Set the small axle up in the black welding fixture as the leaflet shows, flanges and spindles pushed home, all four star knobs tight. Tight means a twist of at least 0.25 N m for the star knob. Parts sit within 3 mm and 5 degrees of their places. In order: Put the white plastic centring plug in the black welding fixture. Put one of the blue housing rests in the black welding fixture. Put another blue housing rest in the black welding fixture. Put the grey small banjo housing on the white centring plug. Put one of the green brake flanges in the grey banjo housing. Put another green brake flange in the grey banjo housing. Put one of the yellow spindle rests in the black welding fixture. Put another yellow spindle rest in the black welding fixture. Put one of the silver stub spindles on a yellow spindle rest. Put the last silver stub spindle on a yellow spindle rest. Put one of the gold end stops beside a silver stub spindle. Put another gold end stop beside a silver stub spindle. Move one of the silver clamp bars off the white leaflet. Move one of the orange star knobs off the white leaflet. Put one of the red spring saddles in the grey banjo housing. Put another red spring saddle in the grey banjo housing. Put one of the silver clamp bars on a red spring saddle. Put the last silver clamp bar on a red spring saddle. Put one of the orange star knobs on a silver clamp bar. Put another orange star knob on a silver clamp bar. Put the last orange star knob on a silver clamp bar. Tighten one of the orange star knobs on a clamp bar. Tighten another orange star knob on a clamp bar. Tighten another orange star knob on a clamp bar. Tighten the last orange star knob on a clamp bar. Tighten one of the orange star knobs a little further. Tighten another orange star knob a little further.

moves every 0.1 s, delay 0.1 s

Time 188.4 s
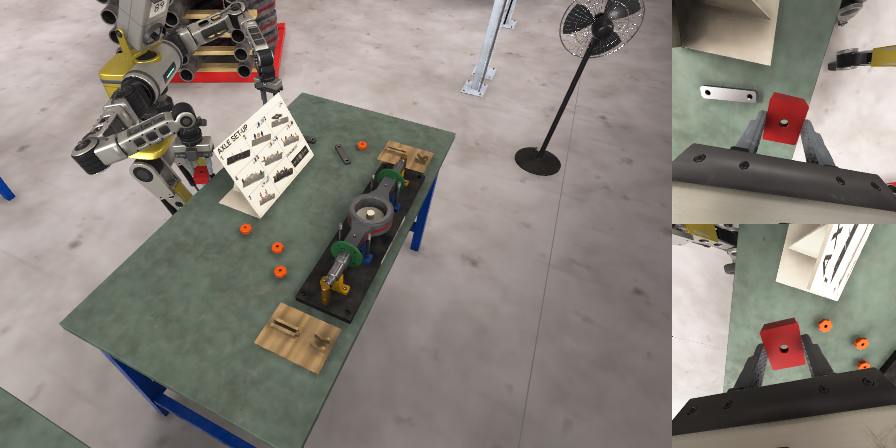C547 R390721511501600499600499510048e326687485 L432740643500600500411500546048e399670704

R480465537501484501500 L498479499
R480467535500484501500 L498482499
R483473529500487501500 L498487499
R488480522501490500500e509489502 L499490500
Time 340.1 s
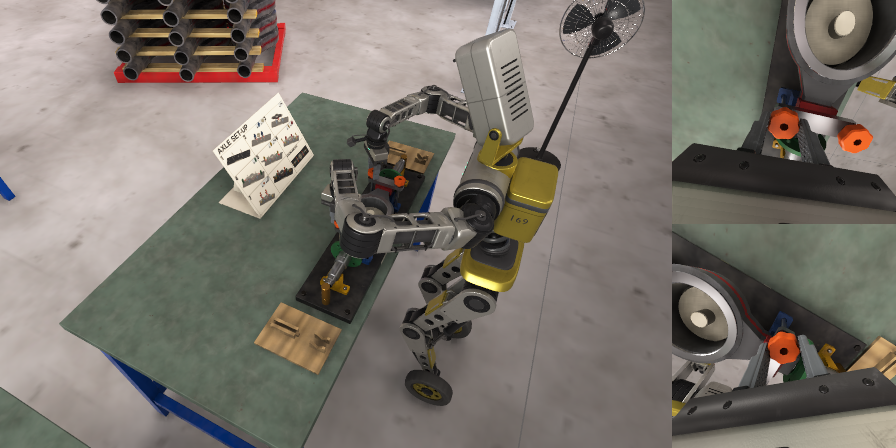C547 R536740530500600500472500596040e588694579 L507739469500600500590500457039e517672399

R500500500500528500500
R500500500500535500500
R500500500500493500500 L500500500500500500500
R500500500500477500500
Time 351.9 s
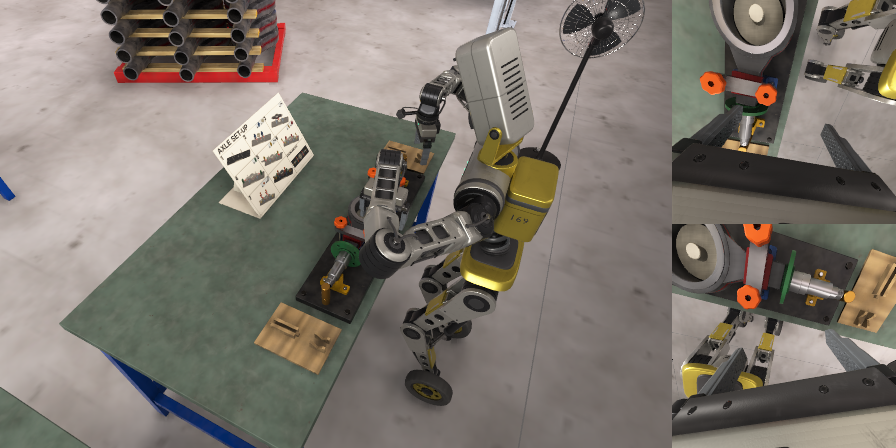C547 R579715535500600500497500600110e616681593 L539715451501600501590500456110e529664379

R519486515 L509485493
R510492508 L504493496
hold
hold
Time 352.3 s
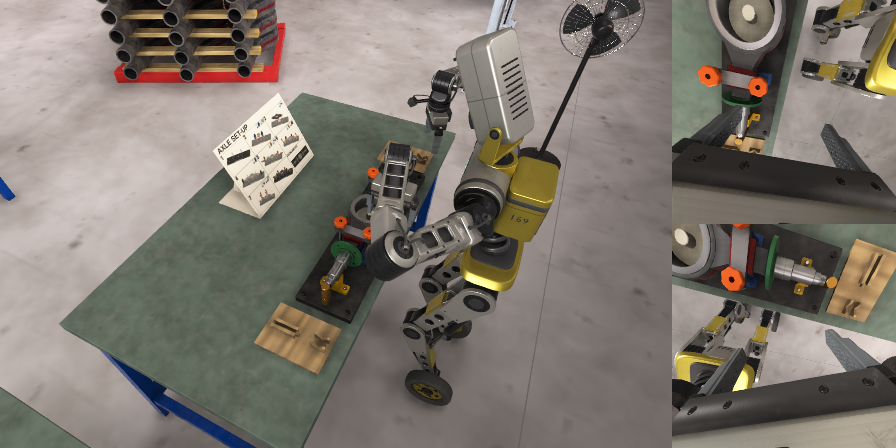C547 R584711539500600500496500600110e623680594 L541711449501600501590500456110e531663377

hold
hold
hold
hold
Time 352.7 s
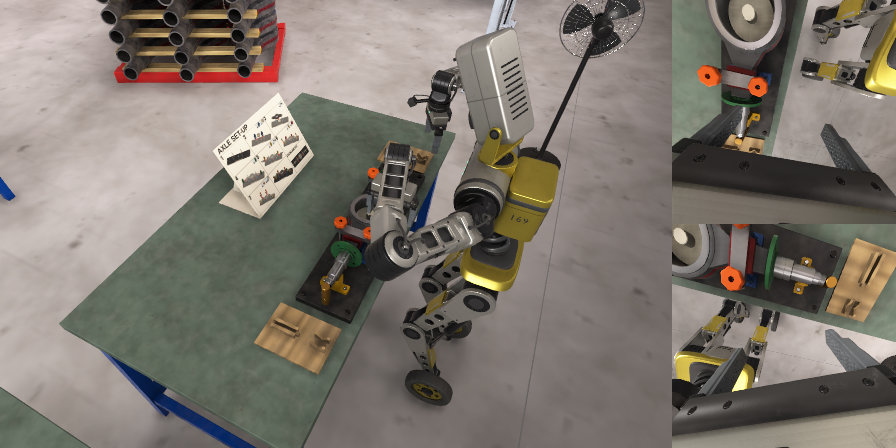C547 R584711539500600500496500600110e623680594 L541711449501600501590499456110e530663377

hold
hold
hold
hold
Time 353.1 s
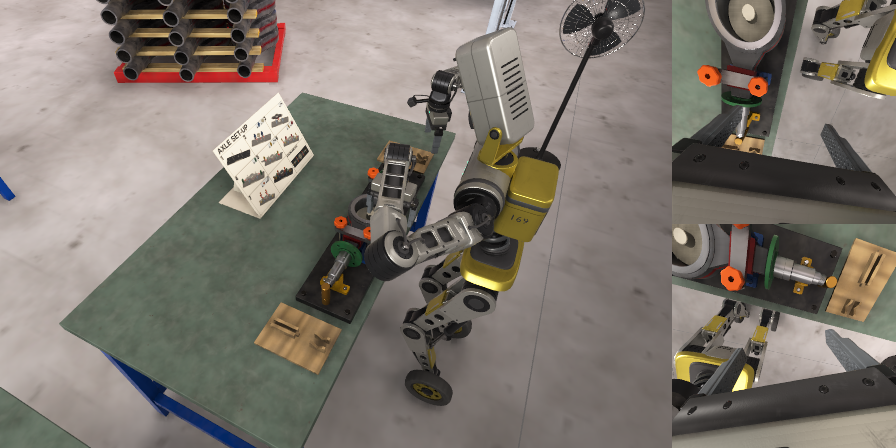C547 R584711539500600500496500600110e623680594 L541711449501600501590499456110e530663377

done
